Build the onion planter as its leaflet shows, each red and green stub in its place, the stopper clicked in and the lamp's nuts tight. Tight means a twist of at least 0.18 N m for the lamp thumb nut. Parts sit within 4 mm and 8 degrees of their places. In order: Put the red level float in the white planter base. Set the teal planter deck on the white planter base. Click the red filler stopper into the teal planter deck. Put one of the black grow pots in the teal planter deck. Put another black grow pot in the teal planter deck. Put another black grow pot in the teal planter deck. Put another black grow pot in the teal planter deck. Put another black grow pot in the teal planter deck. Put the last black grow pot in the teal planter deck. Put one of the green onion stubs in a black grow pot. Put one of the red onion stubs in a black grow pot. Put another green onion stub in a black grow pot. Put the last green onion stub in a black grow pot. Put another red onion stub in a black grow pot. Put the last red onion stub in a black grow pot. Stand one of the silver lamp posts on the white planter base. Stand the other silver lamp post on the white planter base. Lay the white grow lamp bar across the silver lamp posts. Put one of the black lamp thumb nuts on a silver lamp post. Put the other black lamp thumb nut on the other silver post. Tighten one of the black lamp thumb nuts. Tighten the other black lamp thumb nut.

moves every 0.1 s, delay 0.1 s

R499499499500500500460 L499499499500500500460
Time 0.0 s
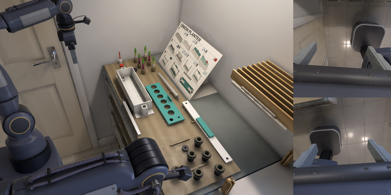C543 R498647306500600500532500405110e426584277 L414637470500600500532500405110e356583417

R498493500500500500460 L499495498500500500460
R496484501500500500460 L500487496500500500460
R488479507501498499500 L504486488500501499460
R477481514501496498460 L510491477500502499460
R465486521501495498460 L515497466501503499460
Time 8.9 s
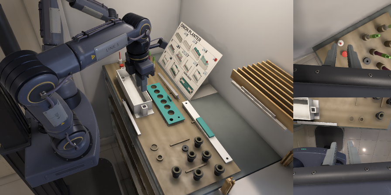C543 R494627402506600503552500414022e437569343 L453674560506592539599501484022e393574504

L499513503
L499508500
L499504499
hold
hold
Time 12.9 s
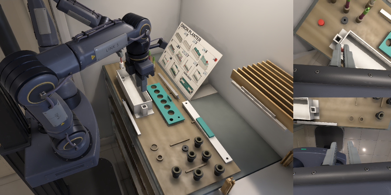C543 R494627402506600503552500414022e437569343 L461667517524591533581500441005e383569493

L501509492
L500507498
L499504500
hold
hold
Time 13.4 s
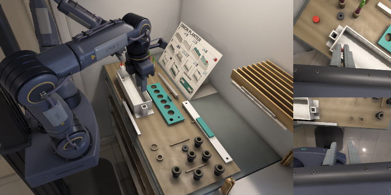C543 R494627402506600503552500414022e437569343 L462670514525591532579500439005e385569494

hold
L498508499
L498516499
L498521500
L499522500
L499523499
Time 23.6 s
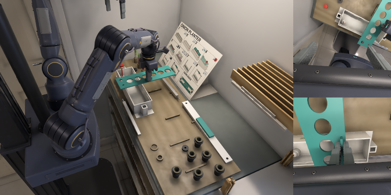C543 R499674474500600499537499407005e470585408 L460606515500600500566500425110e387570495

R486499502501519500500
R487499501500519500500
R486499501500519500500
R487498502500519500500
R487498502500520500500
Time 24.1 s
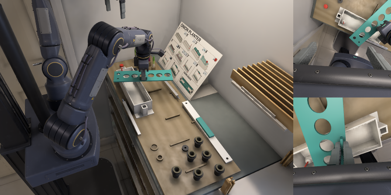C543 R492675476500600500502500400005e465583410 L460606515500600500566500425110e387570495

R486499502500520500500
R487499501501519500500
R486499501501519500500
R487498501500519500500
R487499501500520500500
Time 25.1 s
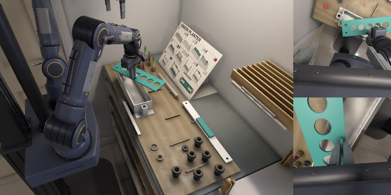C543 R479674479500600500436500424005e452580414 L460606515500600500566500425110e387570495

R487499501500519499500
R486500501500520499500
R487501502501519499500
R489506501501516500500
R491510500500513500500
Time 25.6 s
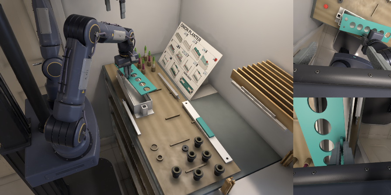C543 R472675481501600500413501451005e445579416 L460606515500600500566500425110e387570495

R495510499500507500500
R498507500
R499503499
hold
R499499499500501499500
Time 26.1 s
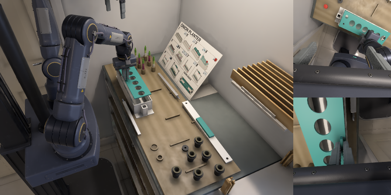C543 R470679481501600500408501462005e444580419 L460606515500600500566500425110e387570495

hold
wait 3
R500499498
hold
R500498498
R500498498
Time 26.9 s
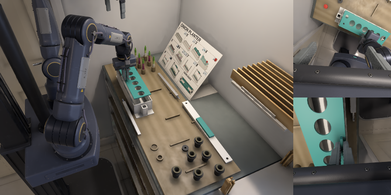C543 R470679481502600500407501463005e443580419 L460606515500600500566500425110e387570495

hold
hold
R499505499501500501500
R499511499
R499515499
R499514499e506506505
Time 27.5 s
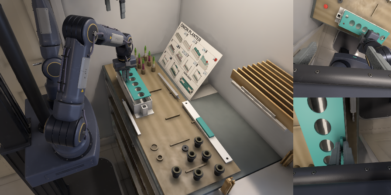C543 R470682481501600501407501463005e444581419 L460606515500600500566500425110e387570495

R500512499e506505504
R500510498
R500508498
R499507499
R499506499
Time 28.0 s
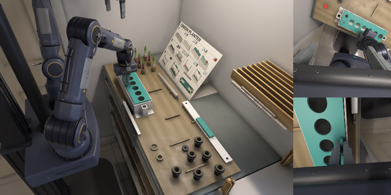C543 R470688481501600501407501463005e446583422 L460606515500600500566500425110e387570495

R500505499
hold
hold
hold
R499500499500499500514
R499500499500499500511
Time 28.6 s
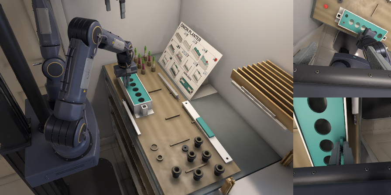C543 R470691481501600500407501463005e446584423 L460606515500600500566500425110e387570495

hold
hold
R499494498 L499496499500500500460
R500485498 L499491499500500500460
R501475496 L499494501501499500460
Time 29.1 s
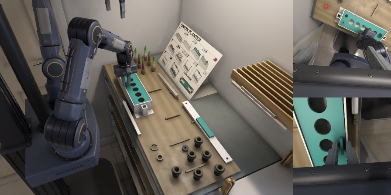C543 R470689481500600500408501462016e446584423 L460605515500600500566500425110e387570495

R503467491501498500500 L499506504501497499500
R507468480500494500500 L498522509502496499460
R513475466500490500500 L498535513502494498460
R517482456500487500500 L498544516503493498471
R519484452500486500500 L497549517503493498500
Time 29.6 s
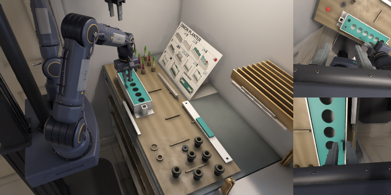C543 R474675471501600501412501452016e446576411 L459615520502600502572500430047e385570495

R519485451499485500500 L497550517503493498500
R520485450499485500500 L497551518503493498500
R519485450499485500500 L497550518503493498500
R519485451499485500500 L497550518503492498500
R520485450500485500500 L497551518503492497500
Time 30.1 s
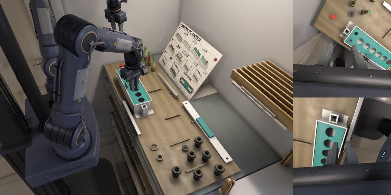C543 R484668445500600501428501431016e450569389 L458642530504600508580501440040e384570495

R519485451500485500500 L497550517504493497500
R519485451499485500500 L496550518504493498500
R519485451499486500500 L497550518503492498500
R519486453499487500500 L497550519503492498500
R517488456499487500500 L497550519503493497500
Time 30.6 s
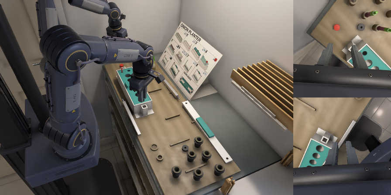C543 R494660420500600501449501414016e450567367 L457669540506599514588501452040e391572501

R513494466499489500500 L497549517503493497500e520514522
R508503479499493500500 L497545515503494498500
R504508488 L498539511502495499500
R501509495500499500500 L499528506
R499506497 L499518502501499499500
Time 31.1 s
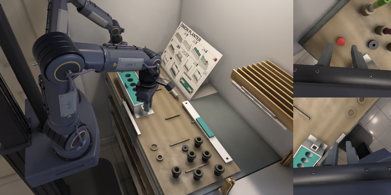C543 R500660407500600500461500408016e448567359 L456693548507598518592500462040e402579511

R499502499 L499511500
L499506499
hold
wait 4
R499500500
hold
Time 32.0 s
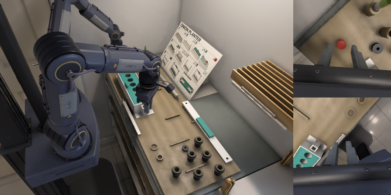C543 R500661407500600500461500408016e448567359 L456698549508598519592500462040e405582513

hold
hold
L499507500
L498514500
L498516500
L499511500
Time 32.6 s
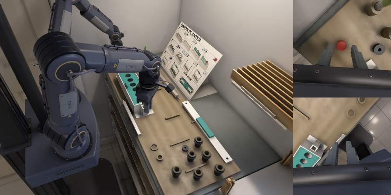C543 R500661407500600500461500408016e448567359 L456701549508598519592500462040e407583514

L499509499
L499507499
hold
hold
hold
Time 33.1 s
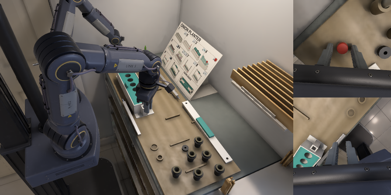C543 R500661407500600500461500408016e448567359 L456706549508598519592500462040e410585516

L500499499500499500461
hold
hold
hold
hold
hold
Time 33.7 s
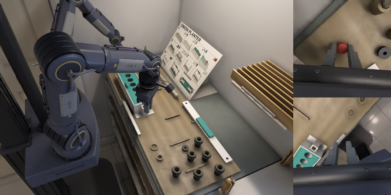C543 R500661407500600500461500408016e448567359 L456706549508598519593500463023e410585516

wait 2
L499489499
L501478496
L506469485
L512465473500501500500
L517464463
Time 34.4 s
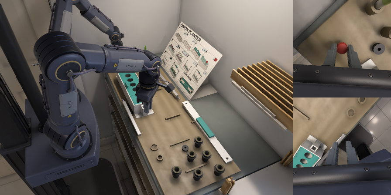C543 R499661408500600500461500408016e448567359 L457698547508598519593500463023e407581512

L519468458
L521470457500501500500
L520473458
L516482465
L512493472500501500500e505500498
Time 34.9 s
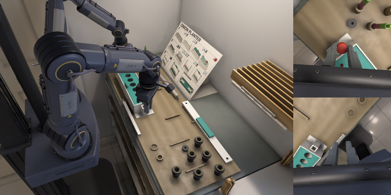C543 R500661407500600500461500408016e449567359 L467682526508598519592500461023e403574502

L508506481
L504515491
L501515496
L500510498
L499504499
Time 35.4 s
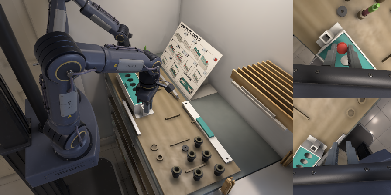C543 R500661407500600500461500408016e449567359 L471685518508598519592500460023e407575502

hold
hold
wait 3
L500499501
hold
hold
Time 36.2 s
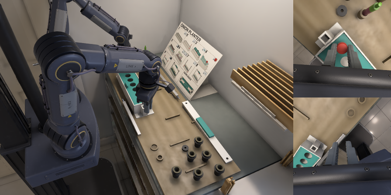C543 R500661407500600500461500408016e449567359 L471686518508598519592500460023e408575502

hold
L499506499
L498512498499500500500
L499513498
L499510499
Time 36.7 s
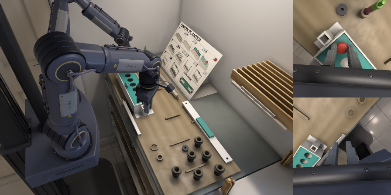C543 R500661407500600500461500408016e449567359 L471689518508598518592500460023e410576503

L499508500
L499507500
hold
hold
hold
L499503500
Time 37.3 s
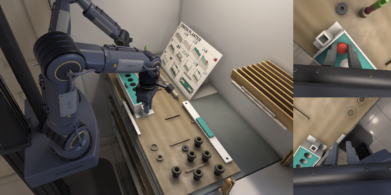C543 R499661407500600500461500408016e449567360 L471691517508598519592500460023e412577503

L499500500
L499498500
L499496500
hold
R498499499
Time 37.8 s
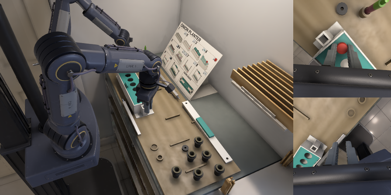C543 R500661407500600500461500408016e449567359 L471690517508598518592500460023e411577503

L499498500
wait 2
L499501500
L499503500
L499503500
hold
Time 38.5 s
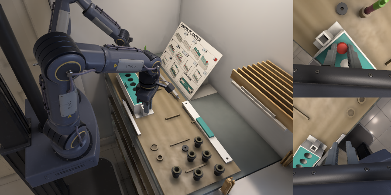C543 R499661407500600500461500408016e448567359 L471690517508598518592500460023e411577503

hold
L499500500500500500514
L499500500500500500509
hold
hold
L499500499
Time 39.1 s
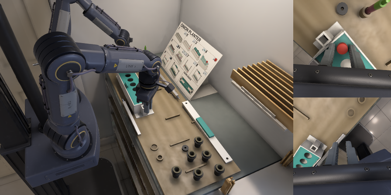C543 R499661407500600500461500408016e448567359 L471691518508598518592500460032e411577504

hold
R500496498500500500530 L499494499
R501490496500499500500 L499485499
R504490491500497500500 L497473499
R509499483500494500500 L492462499498500501500
R516510473500492500500 L484456500495500502500
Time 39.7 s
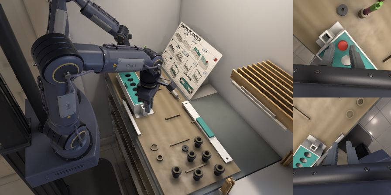C543 R501658405500600500464500407025e448567358 L470683517508598518592500460032e407575502

R520518466500490500500 L474457500492500504500
R523522461500488500500 L470461500491500504500
R524524459500487499500 L471465499491500504500
R525524459500487499500 L476473499492500503500
R525524459500487500500 L482482499494500503500
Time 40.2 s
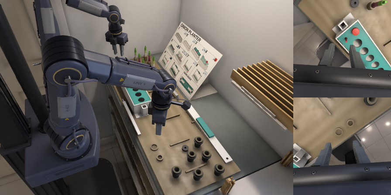C543 R512669386500600500484500401046e452568357 L457663518502600504592500460032e389570497

R524524459500487500500 L488493499
R524524459500487499500 L494501500
R523524461500487499500 L497504500499500501500
R520523466499489499500 L498503500
R514522476499492500500
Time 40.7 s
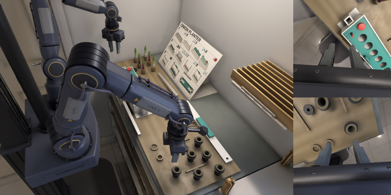C543 R525682365499600500507500400046e464573358 L453661518500600500592500460032e385570495

R507519487500495500500
R503515494
R500510498
R499506500
R499502500
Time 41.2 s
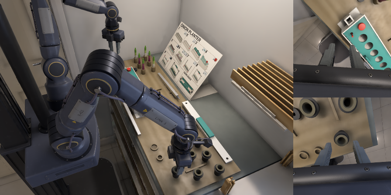C543 R528690360499600500513500401046e472577358 L453661518499600500592500460032e386570495

hold
hold
hold
R499507500500500499500
R499513501500499499500
R498515501
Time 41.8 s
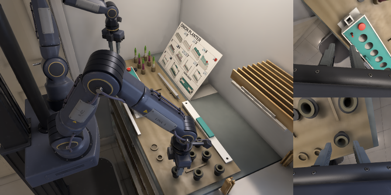C543 R528693360500600500513500401046e473578358 L453661518499600500592500460032e386570495

R499512501
R499509500
R499507500
hold
hold
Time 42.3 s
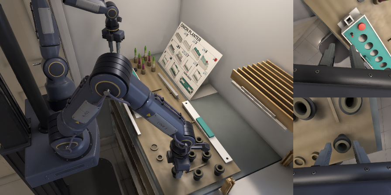C543 R528698361500600500514500401046e477580359 L453661518499600500592500460032e386570495

hold
hold
R499499499500500499460
R499499499500500499460
R499499500500500500460
hold
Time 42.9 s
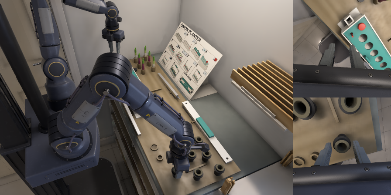C543 R528698360501600500514500401046e476580359 L453661518499600500592500460032e386570495

R500500500500500500461
hold
hold
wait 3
R498490501
R497479504
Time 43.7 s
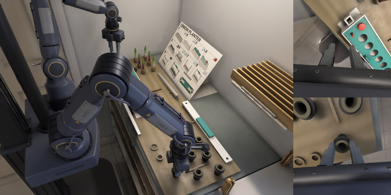C543 R528698361500600500514500401031e477580359 L453661518499600500592500460032e386570495

R492475515500498500500
R487478528500496500500
R483483541499494500500
R479488548500494500500
R478490551500494500500
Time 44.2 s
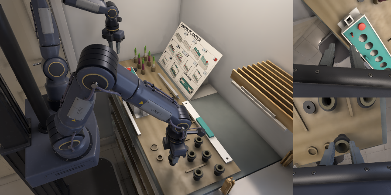C543 R524688371501600500519499402031e468575361 L453661518499600500592500460032e386570495

R478490551500493500500
R477490553500493500500
R477490552501493501500
R477490552501493501500
R478490551500494500500
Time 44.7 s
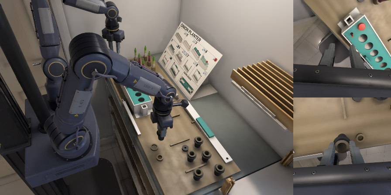C543 R513683399501600499530499405031e463572368 L453661518499600500592500460032e386570495

R478490551500494500500
R478490551501493500500
R478490551501493500500
R478490551500493500500
R478491551500493500500
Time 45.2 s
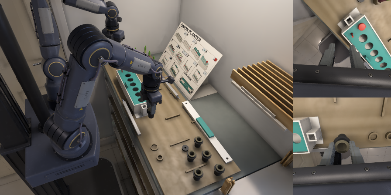C543 R502678426501600500542499409031e461571379 L453661518499600500592500460032e386570495

R478491551501494500500
R478490550501494500500
R478490551500493500500
R478490551500493500500
R478492550501494500500e493510533
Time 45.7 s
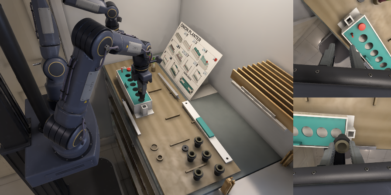C543 R491673453501600499552499415031e460574394 L453661518500600500592500460032e386570495

R481498543501494500500e494511531
R485507534500495500500
R491514521500497500500
R495518509
R498515502
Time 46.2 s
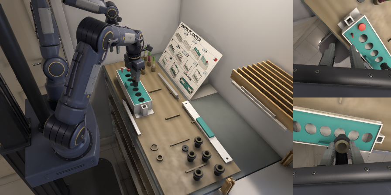C543 R483675474501600499560499420031e458579410 L453661518500600500592500460032e386570495

R499510499501500500500
R500504498
hold
hold
hold
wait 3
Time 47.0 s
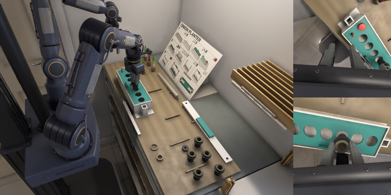C543 R482679475501600500560499420031e459581411 L453661518500600500592500460032e386570495

hold
R499506498
R499514498501500500500
R500519498
R500518498
R500515498
R499512498
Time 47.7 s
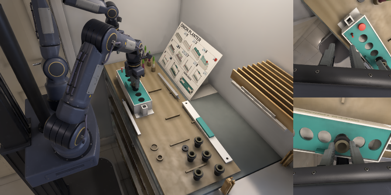C543 R482686475501600500560500420031e460583414 L453661518500600500592500460032e386570495

R500508499
R500506499
R500503499
hold
hold
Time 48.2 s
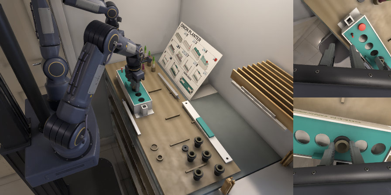C543 R482691475501600501560500420031e461584415 L453661518500600500592500460032e386570495

R499500499500500500514
R499500499500500500507
hold
hold
hold
hold
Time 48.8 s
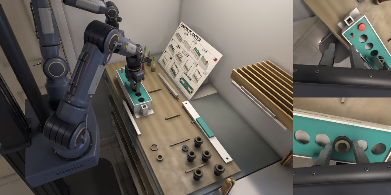C543 R482691475500600500560500420039e461585416 L453661518500600500592500460032e386570495

hold
hold
R500494498 L499496501
R500485498 L497492505
R502478496 L493491514
R505478490 L487494525
